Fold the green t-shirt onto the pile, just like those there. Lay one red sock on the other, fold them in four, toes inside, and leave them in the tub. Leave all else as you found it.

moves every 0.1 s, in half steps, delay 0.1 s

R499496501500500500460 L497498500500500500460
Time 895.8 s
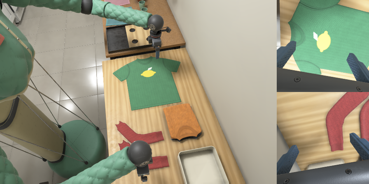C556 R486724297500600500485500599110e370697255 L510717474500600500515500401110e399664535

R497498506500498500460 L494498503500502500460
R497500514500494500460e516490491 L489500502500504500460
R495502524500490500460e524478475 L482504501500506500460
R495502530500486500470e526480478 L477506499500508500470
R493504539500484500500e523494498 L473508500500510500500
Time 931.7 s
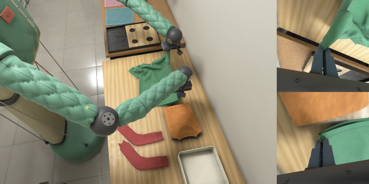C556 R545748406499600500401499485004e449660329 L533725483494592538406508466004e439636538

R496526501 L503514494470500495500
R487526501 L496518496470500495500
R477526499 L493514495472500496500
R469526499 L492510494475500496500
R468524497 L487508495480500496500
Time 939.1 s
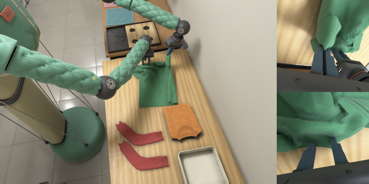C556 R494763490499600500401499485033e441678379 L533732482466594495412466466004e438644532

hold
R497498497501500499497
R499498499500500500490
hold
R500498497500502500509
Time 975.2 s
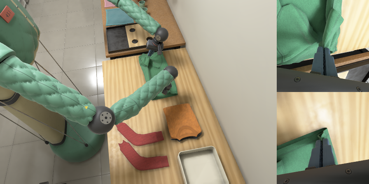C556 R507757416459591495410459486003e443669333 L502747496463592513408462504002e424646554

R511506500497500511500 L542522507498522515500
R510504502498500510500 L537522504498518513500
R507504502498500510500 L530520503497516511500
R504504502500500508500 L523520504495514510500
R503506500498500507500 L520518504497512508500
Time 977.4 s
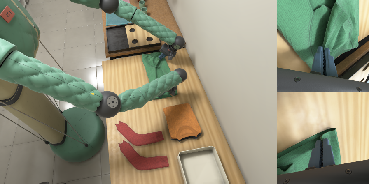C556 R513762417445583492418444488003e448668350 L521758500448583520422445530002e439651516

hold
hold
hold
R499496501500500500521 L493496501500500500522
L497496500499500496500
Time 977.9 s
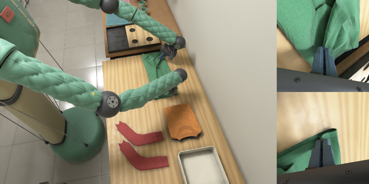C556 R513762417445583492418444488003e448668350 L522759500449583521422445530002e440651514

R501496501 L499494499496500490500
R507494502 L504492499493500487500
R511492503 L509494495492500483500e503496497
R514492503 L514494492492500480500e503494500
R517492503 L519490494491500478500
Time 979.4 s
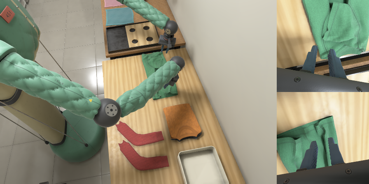C556 R518744423469595495406468486024e450663337 L528742500487599505403487520024e430641551

R476456544504500475500 L489462526496470490500
R473460550505500473500 L487464531498470489500
R467464555505500476500 L486470535499472490500
R465470554504500477500 L485476533498476491500
R473478544503500483500 L488484528499482493500
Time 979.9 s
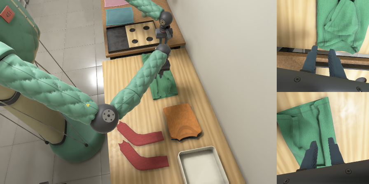C556 R511734436492600499401492485024e448662330 L526733508497600501400497494024e422637565

R480486532502500487500 L491490519499486496500
R491492514 L495494507
R496496504 L497496500
hold
hold
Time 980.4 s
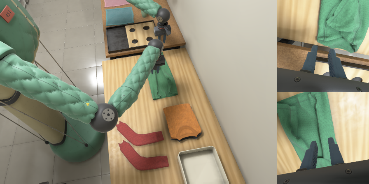C556 R508732442500600500401500485024e447664331 L524732511500600499401500485024e418637570

hold
hold
R496496498 L496496498
R494498497 L493496498 B502500500
R490498495 L490498498 B504500500
R487498495 L489498497 B506500500
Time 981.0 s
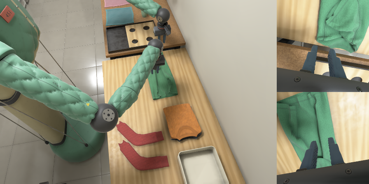C556 R508731442500600500401500485024e447664331 L524731511500600499401500485024e417637571

R486498497e501498504 L485498495 B507500500
R480498496e501498501 L479496495 B509500500
R476496495 L476496495 B510500500
R473498495 L473496495 B512500500
R473496495 L472496493e501500499 B513500500
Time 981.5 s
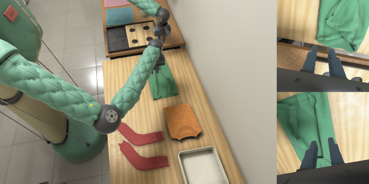C556 R508732442500600500401500485024e451664329 L524732512500600500401500485024e419637574

R470498495 L472496493 B514500500
R466498493 L469496493 B515500500
R468498492 L466498493 B516500500
R468496492 L466496493 B516500500
R466496493 L466496493 B516500500
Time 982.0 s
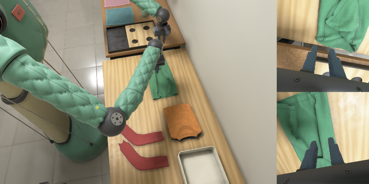C556 R508732442500600500401500485024e456665327 L524732511500600499401500485024e423636579

R465498494 L465498494 B516500500
R465498494 L466496493 B517500500
R469498493 L469496493 B516500500
R471498492 L470498495 B514500500
R472498493 L470498495 B513500500
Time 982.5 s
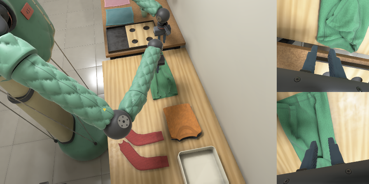C556 R508732442500600500401500485024e462667325 L524731512500600500401500485024e427637584

R470496495 L470496495 B513500500
R475496496 L475496493 B512500500
R479498495 L479496495 B510500500
R482498495 L482496495 B508500501
R486498497 L486496497 B507500501
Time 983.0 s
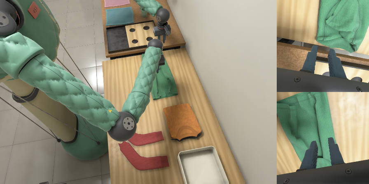C556 R508732442500600500401500485024e466668323 L524732512500600499401500485024e430637588

R489496497 L489496497e509502492 B505500500
R493498495 L493496495e513498491 B503500500
R494498497
hold
hold
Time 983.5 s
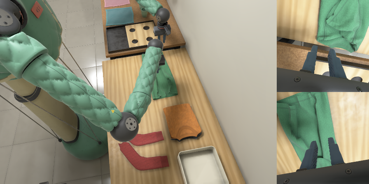C556 R508732442500600500401500485024e468668323 L524731512500600499401500485024e431636590

hold
R499498499500500500512 L499498499500500500512
R497498503500504500500 L499498499500504500500
R495500510500508500500 L499498499500508500500
R492502515501512499500 L499500499500512500500
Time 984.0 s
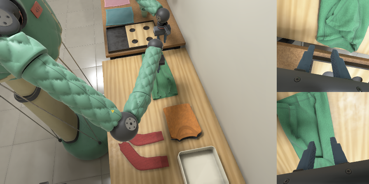C556 R508732443500600500401500486036e468668323 L524732512500600499401500486036e431636590

R492502521501514499500 L499502499500514500500
R491502525500518500500 L499502499500518500500
R490504531500522500500 L499504499500522500500
R487506536501526499500 L500506500500524500500
R487506539501528499500 L500506500500528500500
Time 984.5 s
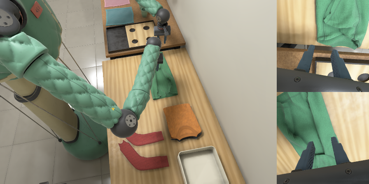C556 R506733451500600500400500504036e466674331 L524733512499600499400499504036e432636589

R486508543501530499500 L500506500500530500500
R484508548501532499500 L497508500499532501500
R484508548501532499500 L497508500499532501500
R485508546501534499500 L497508500500532500500
R485508546501534499500 L499508499500532500500e518498487
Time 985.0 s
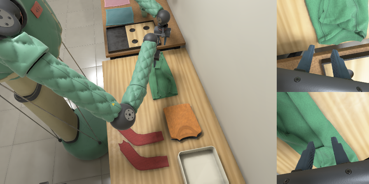C556 R503736462501600501405501530036e464680341 L524736513498600498404499529036e433636589

R485508546501532499500 L500508500500532500500
R484508545501532499500 L500506500500532500500
R485508546501532499500 L500506500499532501500
R484508548501532499500 L500506500499532501500
R484508545501532499500 L499508501500532500500
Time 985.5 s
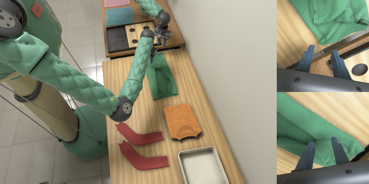C556 R499739475502600502418501558036e459688354 L524739513497600498418498557036e435635588

R485506546501534499500e488516558 L499508499500532500500
R485508546501532499500 L499508499500532500500
R484510548501532499500 L499508499499532501500
R483508546501532499500 L499508499499532501500
R485506546501532499500 L500506500499532499500
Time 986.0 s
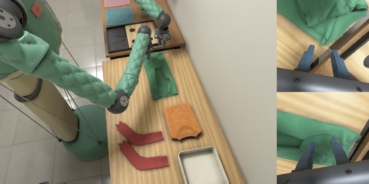C556 R495742488503600502440501580036e454693367 L524742514496600499439499579036e436635586

R485508546501532499500 L499506501499532499500
R486508543501532499500 L499508501500532500500e515500486
R487506542501530499500 L499508499500530500500
R487506536501526499500 L500504500500526500500
R489506532500524500500 L499504499500522500500
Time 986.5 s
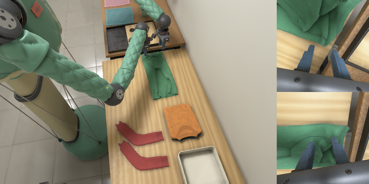C556 R492745501504600501466500594036e447698381 L525745514496600499465500594036e437634585

R492502527500520500500 L499502499500518500500
R492500521501516499500 L499502499500516500500
R492500515501512499500 L499500499500512500500
R494500511500508500500 L499500499500508500500
R497498506500504500500 L499498499500504500500
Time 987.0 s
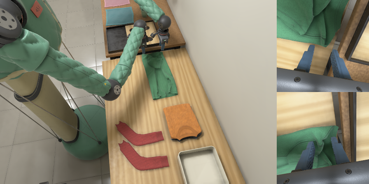C556 R490746508505600501483500599036e443699389 L525747515495600499481500598036e438634585

R497498500 L497496497500502500500
L497496497
hold
R499496499
hold
L500496497
hold
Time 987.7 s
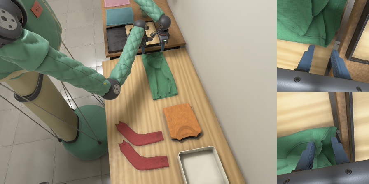C556 R490747509505600501485500599036e442700390 L525747515495600499483500599036e438634585

L499496496
hold
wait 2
R499504499 L499504499
R496512498 L499512499
R494520500e504496510 L499520501
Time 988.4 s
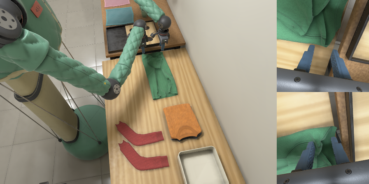C556 R490748509505600501485500599036e442700390 L525748514495600499483500599036e438635584

R494524500 L499526501
R494530500 L497530500501500499500
R493534498500500503500 L499532499
R496532498 L500532500500500497500
R499530499 L499530499
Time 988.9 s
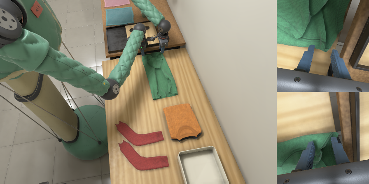C556 R488755510504600501485500599036e440700391 L525755515496600500483500599036e439639582

R497530497 L497530500e511518479
R497528497 L499530499
R500522497 L500520497
R499514499 L496514498
R497506497 L497506500
